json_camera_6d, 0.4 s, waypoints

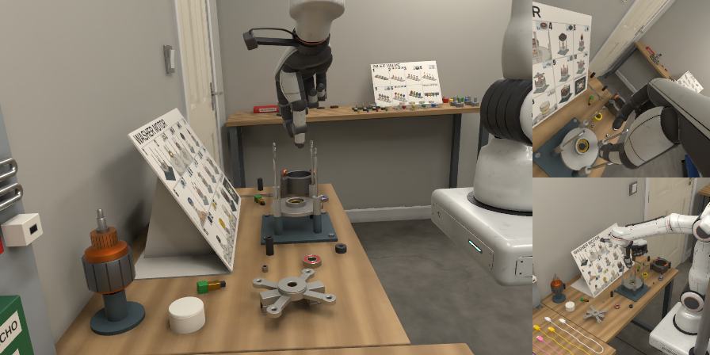R 67 -99 869, 14 91 39, -20 -36 91, 24, tips 32 26 179, 31 82 175, 9 62 106, -14 57 94, -30 55 86. Base. Camera 1165, -6 -96 -27
{"arm": {"position": [0.067, -0.099, 0.869], "rotation": [-0.970, 0.204, -0.129, -0.198, -0.364, 0.910], "gripper": 0.024, "thumb": [0.032, 0.026, 0.179], "index": [0.031, 0.082, 0.175], "middle": [0.009, 0.062, 0.106], "ring": [-0.014, 0.057, 0.094], "little": [-0.030, 0.055, 0.086]}, "base": [0.000, 0.000, 0.000]}

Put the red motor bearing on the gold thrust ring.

{"arm": {"position": [0.067, -0.099, 0.869], "rotation": [-0.970, 0.204, -0.129, -0.198, -0.364, 0.910], "gripper": 0.046, "thumb": [0.030, -0.006, 0.177], "index": [0.029, 0.059, 0.164], "middle": [0.009, 0.062, 0.105], "ring": [-0.014, 0.058, 0.094], "little": [-0.030, 0.055, 0.086]}, "base": [0.000, 0.000, 0.000]}
